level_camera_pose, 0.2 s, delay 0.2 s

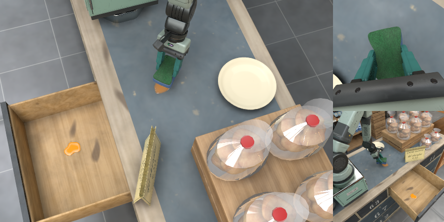R 55 1064 600, -13 91 -39, -90 6 44, 49. Camera 2013, 4 92 39, 100 -5 0
R514766400487591461410506544049

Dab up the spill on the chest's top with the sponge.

R511767395498591459402507520048
